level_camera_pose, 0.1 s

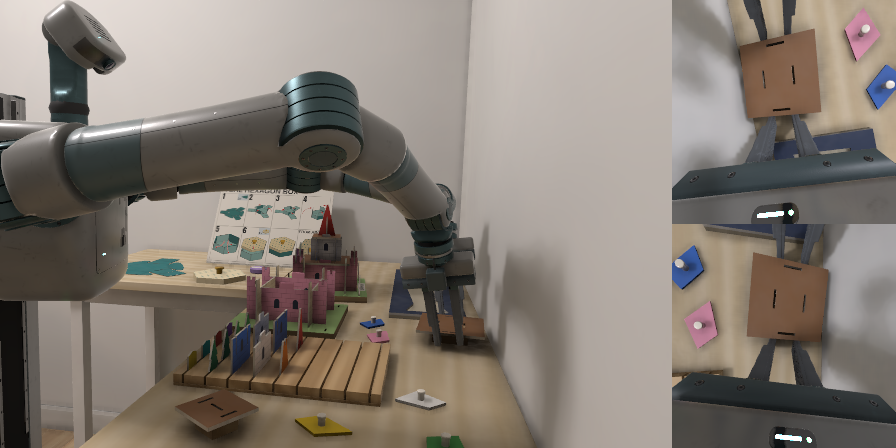R 224 313 947, 23 95 19, 94 -17 -30, 30. L 264 313 1097, 10 95 -29, -96 17 21, 30. Base. Camera 340, 0 11 99, 100 -3 0
R556578487523595519594483470030 L566578524510595471404517521030 B500500500

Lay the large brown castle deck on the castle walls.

R556578488523595520594483470030 L566578523510595471404517521030
